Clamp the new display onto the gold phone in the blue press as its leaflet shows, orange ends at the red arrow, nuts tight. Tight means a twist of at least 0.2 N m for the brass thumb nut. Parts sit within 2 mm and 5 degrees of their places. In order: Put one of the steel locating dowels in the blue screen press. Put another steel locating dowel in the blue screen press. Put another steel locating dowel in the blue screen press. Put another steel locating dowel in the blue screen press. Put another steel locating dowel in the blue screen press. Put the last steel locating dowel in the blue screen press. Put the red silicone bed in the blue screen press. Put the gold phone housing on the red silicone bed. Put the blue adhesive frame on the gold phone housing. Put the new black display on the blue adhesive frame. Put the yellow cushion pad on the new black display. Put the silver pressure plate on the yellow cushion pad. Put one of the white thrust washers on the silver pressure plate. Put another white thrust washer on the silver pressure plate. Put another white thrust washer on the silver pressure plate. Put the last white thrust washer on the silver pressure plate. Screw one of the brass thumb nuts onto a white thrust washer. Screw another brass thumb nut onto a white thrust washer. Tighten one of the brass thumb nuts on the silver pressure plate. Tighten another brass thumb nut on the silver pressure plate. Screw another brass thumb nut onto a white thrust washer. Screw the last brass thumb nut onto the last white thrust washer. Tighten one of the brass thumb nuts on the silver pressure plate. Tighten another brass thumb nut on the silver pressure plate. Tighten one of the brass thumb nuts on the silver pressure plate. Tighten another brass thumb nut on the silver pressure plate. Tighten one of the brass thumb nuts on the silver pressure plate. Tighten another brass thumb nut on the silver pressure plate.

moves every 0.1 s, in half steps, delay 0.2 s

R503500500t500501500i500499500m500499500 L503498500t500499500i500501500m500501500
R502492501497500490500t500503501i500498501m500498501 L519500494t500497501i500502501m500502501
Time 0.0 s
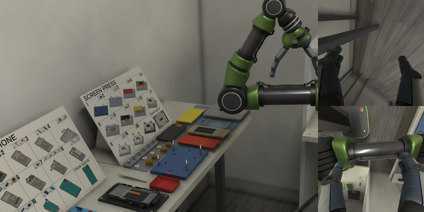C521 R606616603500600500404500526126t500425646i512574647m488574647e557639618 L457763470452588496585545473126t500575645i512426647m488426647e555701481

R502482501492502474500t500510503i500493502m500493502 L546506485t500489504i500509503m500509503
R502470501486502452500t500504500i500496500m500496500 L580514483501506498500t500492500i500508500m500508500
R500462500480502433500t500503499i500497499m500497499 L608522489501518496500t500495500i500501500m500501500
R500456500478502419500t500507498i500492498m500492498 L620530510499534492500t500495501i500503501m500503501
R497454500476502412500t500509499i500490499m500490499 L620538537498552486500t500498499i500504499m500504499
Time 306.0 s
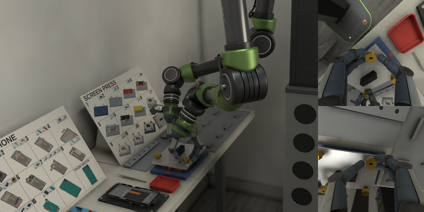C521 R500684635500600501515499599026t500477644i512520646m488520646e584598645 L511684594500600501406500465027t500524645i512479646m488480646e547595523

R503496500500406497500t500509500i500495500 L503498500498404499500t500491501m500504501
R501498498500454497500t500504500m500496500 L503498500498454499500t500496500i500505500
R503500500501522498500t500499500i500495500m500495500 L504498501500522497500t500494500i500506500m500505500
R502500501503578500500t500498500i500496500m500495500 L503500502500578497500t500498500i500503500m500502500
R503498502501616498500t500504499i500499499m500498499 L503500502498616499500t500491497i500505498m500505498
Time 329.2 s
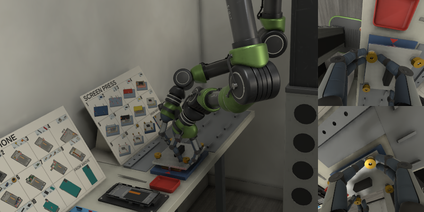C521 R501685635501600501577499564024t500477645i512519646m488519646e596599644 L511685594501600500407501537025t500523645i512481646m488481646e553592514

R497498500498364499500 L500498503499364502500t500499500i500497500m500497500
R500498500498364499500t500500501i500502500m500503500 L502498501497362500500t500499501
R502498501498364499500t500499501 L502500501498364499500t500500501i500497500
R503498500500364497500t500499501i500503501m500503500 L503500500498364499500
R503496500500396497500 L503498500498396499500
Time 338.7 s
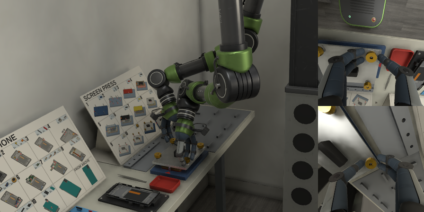C521 R500685635499600499442500581029t500476646i512523647m488523646e571596646 L510685595499600501457500410029t500524645i512478646m488478646e546598534

hold
L503498500
Rt500506500i500495500m500495500 Lt500495500i500504500m500504500
Rm500491500 Lt500491500
R502500501500514500500t500506500i500495500m500496500 L501500498500514500500t500496500i500504500m500504500
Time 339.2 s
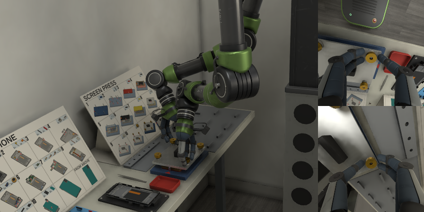C521 R501685635500600500437500578029t500477646i512522647m488523646e569595645 L511685595499600500463499407029t500524645i512478646m488478646e545598536

R502500501500554500500t500501499i500495500m500495500 L502500501501554498500t500502500i500504500m500504500
R502500501502594501500t500504499i500499500m500499500 L502500501501596498500i500504501m500504501
R502498501502622501500t500512496i500494498m500493498 L503500500500622500500i500504501m500504501
R503498500500632500500t500519492i500489495m500489495 L503498500499632502500t500493498i500503499m500503499
R502498501499636502500t500521491i500487495m500487495 L501498498499636502500t500483495i500510496m500509496
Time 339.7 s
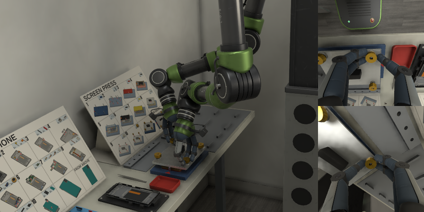C521 R501685635501600501476499597018t500480646i512516646m488516646e576597646 L511685595501600500426501433021t500522646i512484647m488484647e546597530

R502498501499638502500i500488495m500489495 L501498498502636501500t500476490i500515493m500515493
R502498501500638503500 L503498500502636501500t500477490i500515493m500516493
R502496501500630503500m500489496 L504498498502630501500i500516493
R503496502500612503500i500488495 L504498498502612501500t500479491
R503496502500594503500 L504498498502594501500
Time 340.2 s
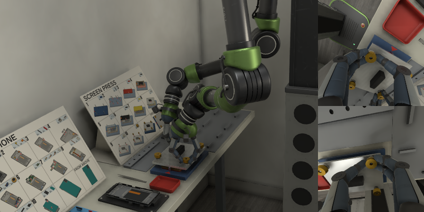C521 R500685635502600500570499572015t500482645i512515646m488514645e593599644 L511685594501600499403501526015t500518645i512486646m488486646e551593516

R503498502502582504500t500519492 L504498498502582501500t500480492i500514494m500514494
R503498502502560504500t500509497i500494498m500495498 L504496498502560501500t500490497i500507498m500507498
Rt500499500i500501500m500501500 Lt500501500i500500501m500499500
R503498502502496501500t500498500i500502500m500502500 L504498498502496501500t500501500i500498500m500498500
R503498502501462498500t500498500i500503500m500503500 L504500498501464498500t500502499i500497499m500497499
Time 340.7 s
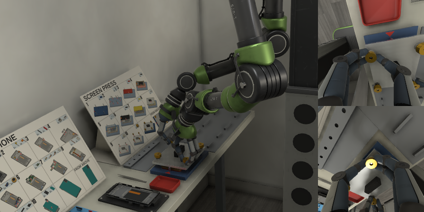C521 R500685635500600499597500526016t500482645i512515646m488515646e598599644 L511685594500600499430501572016t500519645i512485646m488486646e558591514

R502498501500440500500t500497500i500504500m500504500 L501500498501440498500t500502499i500496499m500496499
R500500500500424500500t500497499i500505500m500505500 L500500500502424501500t500502499m500496500
R501500498499402502500t500497499m500504500 L499498502500402503500
R500498500499382502500t500499500m500503501 L499498502500382503500
R498498499499370502500i500502500 L498498503500370503500
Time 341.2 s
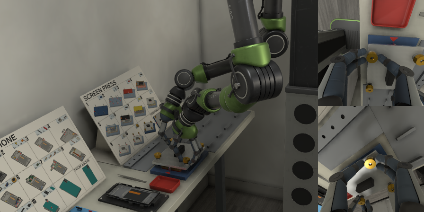C521 R501685635501600500583499556027t500476645i512521646m488520646e596599644 L511685594501600500411501545026t500524645i512481646m488481646e555591513

R498498499499366502500 L500498503499364502500t500499500i500497500m500498500
R498498499498364499500m500501500 L500498503499364502500t500499501m500497501
R500498500498362499500 L502498501498364499500t500500501i500497501
R502498501500362497500 L503498500498364499500
R503498500500374497500t500505500i500496501m500495500 L503498500498374499500t500496500i500504500m500505500
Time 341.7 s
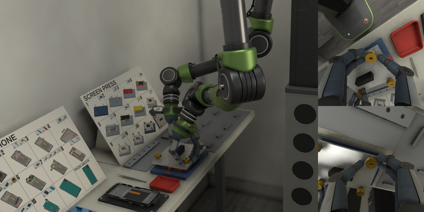C521 R500685635499600501501499600030t500476646i512523646m488523647e583598645 L511685594499600501412500452028t500523645i512478646m488479646e547596524

R503498500500414497500i500490501 L503498500498414499500i500505500
R503498500500468497500t500505500i500496500m500495500 L503500500498466499500t500495500i500505500m500505500
R503498500501536498500t500501500i500494500m500495500 L504500501498534499500t500496500i500505500m500505500
R502498501501588498500t500503499i500497499m500498499 L504500501498588499500t500501500i500505500
R503498502501620498500t500510496i500492497m500494497 L504498501498620499500t500495498i500504499m500503499
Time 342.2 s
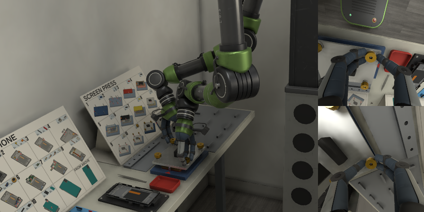C521 R500685635500600500444500583020t500479646i512517647m488517647e570596645 L510685594499600500454500411020t500520646i512483647m488484647e546598534

R504500501500632500500t500516494i500489496m500490496 L503498500500632500500t500485494i500509496m500509496
R503498500500634500500t500519492i500487495m500488496 L503498500500636500500t500477490i500514494m500514494
R503498500500636503500t500521491i500485494m500486495 L503498500500636500500m500514494
R504498501500636503500t500522490i500484493m500486494 L503498500500636500500t500477490i500514494m500516493
R504498501500632503500t500521490 L504498501502632501500t500478490
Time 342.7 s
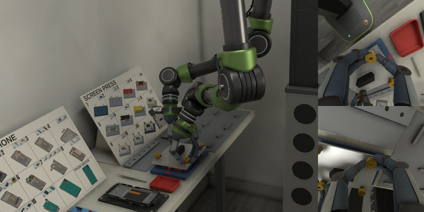C521 R500685635501600500534499594015t500482645i512514646m488515646e586598645 L511685594501600499401501484016t500518644i512486646m488486646e548595521

R504498501500614503500 L504498501502616501500
R504496501500596503500 L506496499502596501500
R504496501500582503500 L506498499503582500500
R503496500500564503500t500511496i500492497m500493498 L503498500504562501500t500489496i500507498m500508497
Rt500501500i500499500m500499500 L503496500504536501500t500499500i500501500m500500501
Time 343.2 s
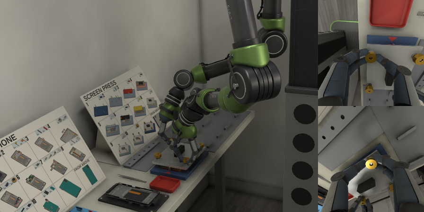C521 R500685635502600500592499539015t500482644i512514646m488515645e597599644 L510685594501600498422501562015t500518644i512486646m488486646e556591514

R504498501500502503500t500499500i500501500m500501500 L506498499502502501500t500502500i500499500m500499500
R504498501502466501500t500498500i500503500m500502500 L506498499500466500500t500502500i500498500m500498500
R502500501502440501500t500497500i500504500m500504500 L503500500500442500500t500503499i500496499m500496499
R500500500500424500500t500499499 L500500500502424501500
R500500500500404500500t500499499i500502500 L499500502502404501500
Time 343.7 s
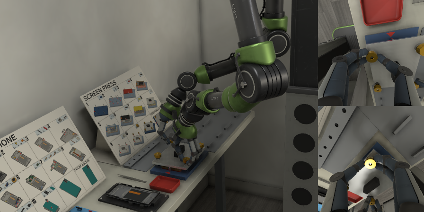C521 R501685635501600500592499540022t500478645i512517646m488517646e597599644 L511685594501600499421501561023t500523645i512483646m488483646e556591513

R500498500499386502500 L500498503502384501500i500499500
R500496500499372502500 L500498503500370503500
R498496499497366500500 L500498503499366502500i500498500m500498500
R498498499498364499500 L499498502499364502500t500499501i500497501m500497501
R500498500498364499500t500501501i500503500m500502500 L500498503498364499500
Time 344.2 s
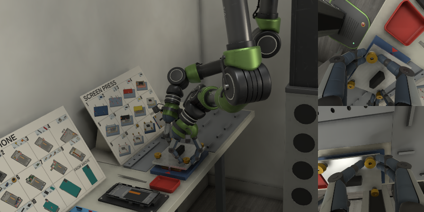C521 R501685635500600501533499595025t500477644i512519646m488520646e587599645 L511685594500600501402500482026t500524644i512481645m488480646e548595520

R500498500498364499500t500500501i500504500 L502498501498364499500t500500501i500498501m500498501
R500498500500370497500t500502501i500496500m500497500 L503498500498372499500t500498500i500503500m500503500
R501498498500408497500t500504500i500496500 L503498500498410499500t500496500i500504500m500505500
R503498500500460497500t500505500i500495500 L503498500498460499500t500496500i500504500m500505500
R503498500501530498500t500499500i500495500m500496500 L503500500498528499500t500496500i500504500m500505500
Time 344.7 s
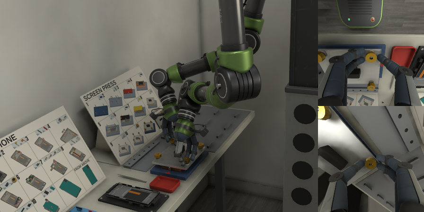C521 R500685635499600499443500582023t500478645i512518646m488519646e570595645 L511685594499600501456500410024t500522645i512481646m488481646e546598534

R502498501503584500500t500499500 L503500500498582499500t500501500i500504500m500504500
R502498501501618498500t500501500i500501500m500501500 L503500500498618499500t500499500i500499500m500501500
R504500501500630500500t500511497i500495498m500495498 L503498500500632500500t500491497i500505498m500506498
R504500498500636500500t500519493i500488495m500489496 L503498500500636500500t500481492i500511495m500511495
R503498500500636503500t500524489i500483493m500484493 L503498500500636500500t500476489i500516494m500516493
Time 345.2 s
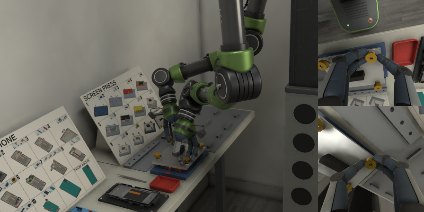C521 R500685635501600500482500598020t500479646i512515647m488517646e575597646 L511685594500600500423500437020t500521646i512483646m488484647e546597530

R502498501500638503500t500522490m500485494 L503498500502638501500
R503498502500634503500i500483493m500485494 L506498499502634501500
R503496502500618503500 L506496499502618501500
R503496502499598504500 L504496498502598501500
R504498501500584503500 L505498496502584501500
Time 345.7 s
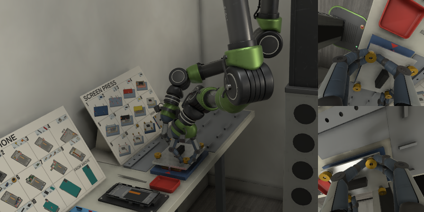C521 R500685635502600501573498568015t500482645i512514646m488514645e592599644 L511685594501600499405501531015t500518644i512486645m488486646e550593517

R503498500500566503500t500512495i500490496m500492497 L502496497503566502500t500488495i500508497m500508497
Rt500501500i500499500m500499500 Lt500499500i500501500m500501500
R503498500500504503500t500499500i500501500m500501500 L501498498502504501500t500501500i500499500m500499500
R503498500502468501500t500498500i500503500m500502500 L503498500502470501500t500502500i500497500m500498500
R502500501502444501500t500498500i500504500m500504500 L503500500500444500500t500502500i500496500m500496500
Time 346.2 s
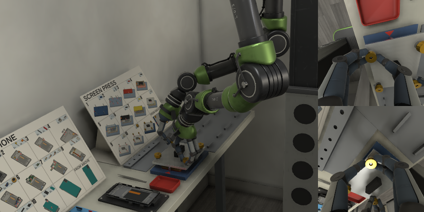C521 R500685635501600499597499525018t500480645i512515646m488515646e598599644 L511685594500600499432501573018t500520645i512485646m488486646e559591514

R500498500500428500500t500498500 L500500500502428501500
R500498500500408500500t500499499 L499500502502406501500t500500499m500498500
R500498500499386502500t500499499 L499498502502386501500t500500499
R498498499499372502500 L500498503500372503500
R498498499497366500500t500501500i500503500m500502500 L500498503499366502500
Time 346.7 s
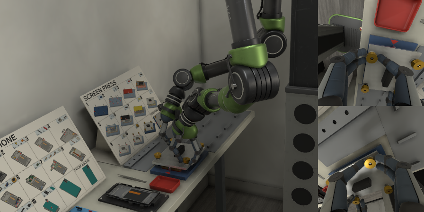C521 R501685635501600501568499573025t500477645i512519646m488519646e593599644 L511685594501600500403501524025t500523645i512481646m488482646e551593516

R498498499498364499500t500500501i500504500m500503500 L500498503499364502500i500498500m500496500
R500498500498364499500m500503501 L502498501500364500500t500500501i500497500
R500498500498364499500 L503498500498364499500m500496500
R500498500500368497500 L503498500498368499500i500498501
R503496500500404497500 L503498500498404499500t500501501
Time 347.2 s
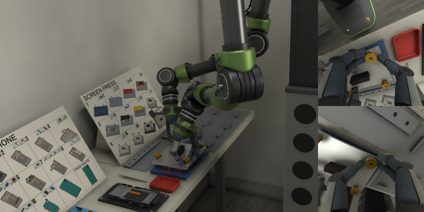C521 R500685635499600500475499597029t500476645i512522646m488522646e576597646 L511685594499600501427500431028t500523645i512479646m488478646e546597529

R503496500500448497500 L503498500498448499500t500501500
hold
hold
hold
hold
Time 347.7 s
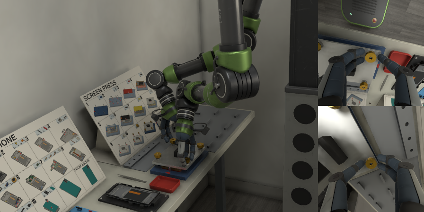C521 R500685635500600499437501578029t500476645i512523646m488523647e569595645 L510685594499600500462500407030t500524645i512477647m488477646e546598535

Rt500505500i500495500m500495500 L502500501t500493501i500505500m500507501
R502500501502508501500 L502500501500508500500t500490501m500509501
R502500501502544501500t500505500i500495500m500495500 L502500501500544500500t500495500i500506500m500505500
R502500501500586500500t500499500i500495500m500495500 L504500501500588500500t500500499i500506499m500504499
R502500501500618500500t500499500i500495500m500495500 L504500501500618500500t500493498i500502499m500504499
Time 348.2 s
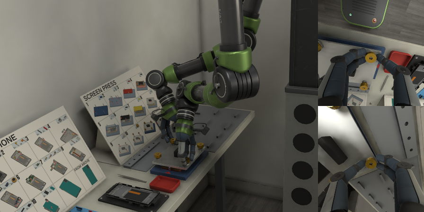C521 R500685635500600500443500582021t500480646i512518646m488518647e570595645 L510685594499600500456500410019t500519647i512482647m488483647e546598535

R504500501500632500500t500507498i500497499m500496499 L503498500500632500500t500486496i500505498m500507498
R503498500500636500500t500516494i500492496m500491496 L502498501500636500500t500480492i500509496m500511496
R503498500499636502500t500524490i500487494m500485493 L502498501500636500500t500479491i500511496m500513495
R503498500500636503500t500522490i500486494 L504498501502636501500t500481492i500509496m500512495
R504496501500632503500i500485494m500485493 L504496501502632501500t500482493i500509497
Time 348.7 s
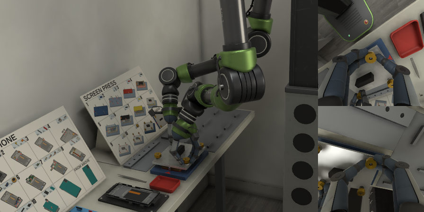C521 R500685635502600501532499595016t500481645i512514646m488515646e586598645 L510685594501600499402501482016t500518646i512485646m488485647e548595522

R504496501500616503500 L504496501502616501500t500483493
R504496501499596504500t500521491m500484493 L506496499502598501500i500508497
R504496501500582503500 L506498499502584501500
R503496500500566503500t500512496i500492497m500491497 L506498499503566500500t500490497i500505499m500507498
Rt500501500i500499500m500499500 L504496501t500499500i500501500m500501500
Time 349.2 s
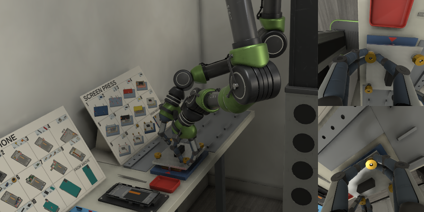C521 R500685635501600500589499545015t500482645i512514645m488515646e596599644 L510685594500600499418501557016t500518646i512485646m488485646e554592514

R503496500502506501500t500499500i500501500m500501500 L506496499503504500500t500501500i500499500m500498500
R503498500502468501500t500498500i500502500m500502500 L506498499502468501500t500502500i500497500m500497500
R503498500502442501500t500497499i500503499m500504499 L504500501500442500500t500502499i500496499m500496499
R503500500502426501500i500503499 L502500501500426500500t500503499i500495500m500494500
R502500501500408500500t500498499 L499500502502406501500i500496500m500495500
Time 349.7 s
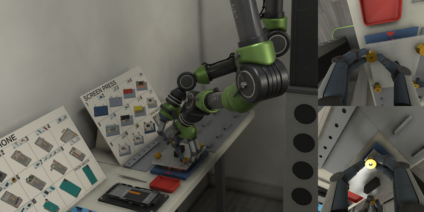C521 R501685635501600500592499539022t500478645i512517646m488517646e597599644 L511685594500600499422501562023t500523646i512482646m488482647e556591513

R500500500500388500500m500501500 L500498500502386501500t500502499i500497501
R498498499497372500500 L499498502500372503500
R498498499497364500500 L500498503500366503500t500499500
R498498499497364500500t500501501i500503501m500503501 L500498503499364502500i500499500
R500498500498364499500 L502498501497364500500
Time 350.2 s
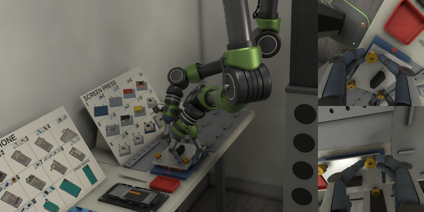C521 R501685635500600501534499594026t500476644i512519645m488519646e587598645 L511685594500600501401500485030t500525645i512478647m488477647e548594520

R502498501498364499500t500500501i500503501 L503498500498362499500
R502498501500368497500t500502500i500498500m500497500 L503498500498368499500t500497500i500503500m500503500
R503496500500404497500t500504500i500496500m500495500 L503498500498404499500t500495500i500505500m500505500
R503496500501454498500t500504500m500495500 L503498500498454499500t500495500m500505500
R503498500501522498500t500504500i500496500m500495500 L503500500498522499500t500501500i500505500m500505500
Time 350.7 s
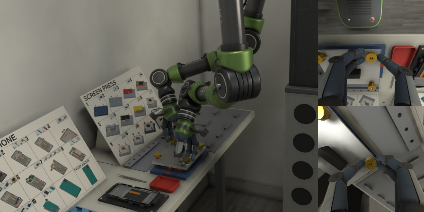C521 R500685635499600499443500582024t500478645i512519646m488519647e570596645 L511685595499600501455500411025t500522645i512480647m488480647e546598534

R503500500501578498500t500499500i500496500m500496500 L503500500498578499500t500501500i500505500m500505500
R502500501501616498500 L503500500498616499500t500497499i500501500m500501500
R502498501500632500500t500508497i500497499m500494498 L503498500498630499500t500487496i500506497m500506497
R503498500500636500500t500518493i500491496m500489495 L504498498500636500500t500479492i500512495m500512495
R503498500499636502500t500525489i500485494m500484493 L503498500500636500500t500476489i500516493m500516493
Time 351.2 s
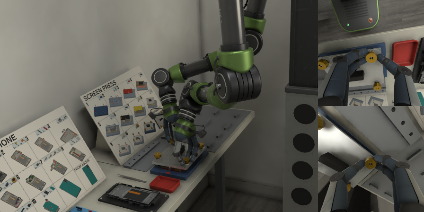C521 R500685635501600501490500600019t500479645i512515646m488515647e578597646 L511685594500600500418500443018t500520645i512485646m488485646e546597528

R503498500500636503500t500523490i500486494 L503498500502638501500i500514494
R502498501500634503500i500486494m500484493 L504496501502636501500i500514494m500516493
R503496502500620503500 L504496501502620501500
R503496502500600503500t500521491 L504496501502598501500
R504496501502584504500 L504496501503584500500
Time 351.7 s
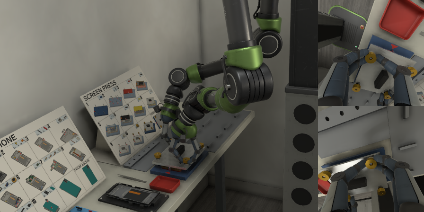C521 R500685635502600500577498563015t500482644i512514645m488514646e594599644 L510685594501600499407501538015t500518645i512487645m488486646e552592515

R503496500502568504500t500513495i500491497m500490496 L504496501503568500500t500486495i500508497m500510496
R503496500502542504500t500502499i500498499m500498499 L504496501503542502500t500498499i500502499m500502499
R503498502500510503500t500499500i500501500m500501500 L504496501503508502500t500501500i500499500m500499500
R503498502502472501500t500498500i500502500m500502500 L504498501502472501500t500502500i500498500m500498500
R502498501500446500500t500497500i500504500m500503500 L504498501501444498500t500502500i500497500m500496500
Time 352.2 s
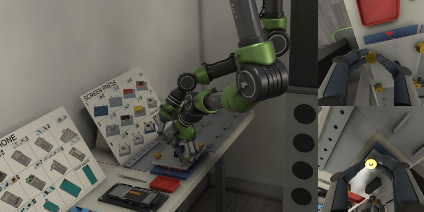C521 R500685635501600500597499525017t500480645i512515646m488515646e598599644 L510685594500600499432500573018t500520645i512486645m488485646e558591514

R500498500500428500500m500503500 L502498501501428498500t500502500i500497500
R500500500499410502500 L499498502502408501500t500501499
R500500500499388502500 L499498502500388503500
R498498499497372500500 L500498503500372503500
R498496499497366500500 L500498503500366503500i500499500m500499500
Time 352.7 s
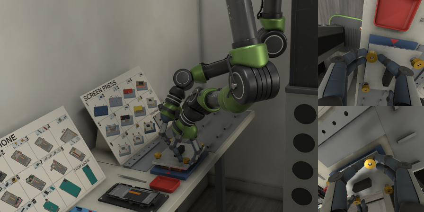C521 R501685635501600501569499572025t500476645i512519646m488518646e593599644 L511685594501600500403501526025t500524645i512482646m488481646e551592515

R498496499497364500500 L500498503500364500500t500499500i500497500m500497500
R500498500498364499500t500501500i500502500m500504500 L502500501498364499500t500500501i500496501
R500498500498364499500t500500501i500503500 L503500500498364499500
R500498500501366498500t500501501i500499501m500498500 L503498500498366499500t500500501i500501501m500501501
R501498498501400498500t500504500i500497501m500496500 L503498500498400499500t500491500i500504500m500503500
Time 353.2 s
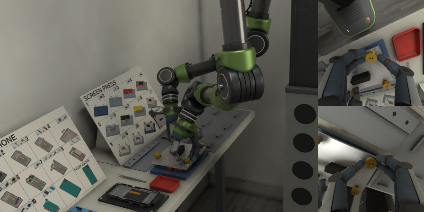C521 R500685635499600500487500599026t500477645i512520646m488520646e580598645 L511685595499600501420500440028t500523645i512479646m488478646e547596526

R503498500501448498500t500505500 L503498500498448499500t500496500i500505500m500504500
R503498500501516498500t500502500i500495500m500496500 L503500500498516499500i500505500m500505500
R502498501501574498500t500499500i500495500m500496500 L504500501498574499500t500501500i500505500
R503498502501612498500t500507497i500495498m500496498 L504500501498612499500m500504500
R504498501500630500500t500517494i500491496m500490496 L503498500498630499500t500493498i500504498m500503499
